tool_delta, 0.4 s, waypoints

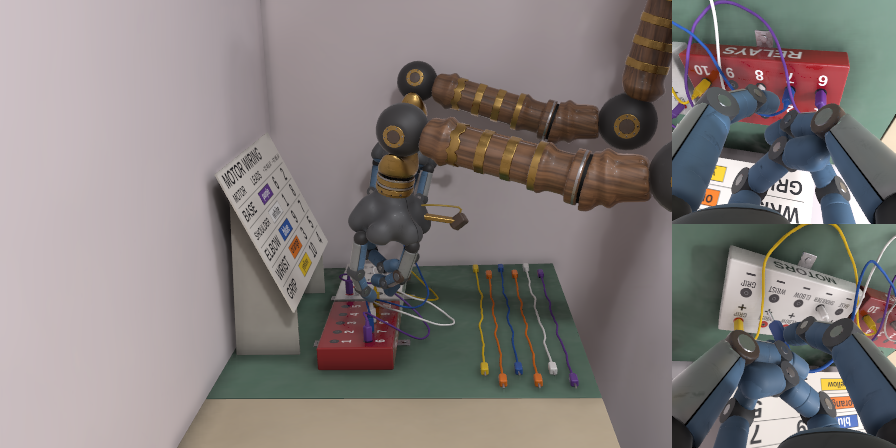R 89 451 1755, -23 94 -26, -48 -34 -81, 0, tips 0 17 150, 12 1 177, 0 -25 111, -17 -1 179. L 44 482 1414, -16 97 21, 59 26 -76, 0, tips 0 -11 159, 20 0 179, 0 25 113, -20 0 179. Base. Camera 600, -2 25 97, 100 6 0

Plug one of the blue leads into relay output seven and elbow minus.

R503537515479492525501t500503497i497500498m500499503r503500498 L500500500500500500501t500499501i501500500m500500499r500500500 B500500500
